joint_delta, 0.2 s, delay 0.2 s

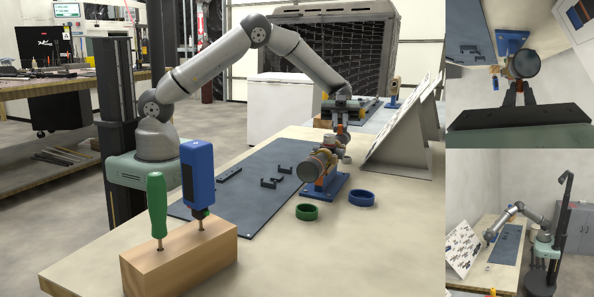R joints -26 49 19 82 -70 102 -42, 575 169 128, 24 -91 -35, 97 25 1, 14. Torso joints 470. Base. Camera 785 -859 378, -48 82 -30, 87 50 -2

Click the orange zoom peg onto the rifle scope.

R501500500501501498500510 B500500500
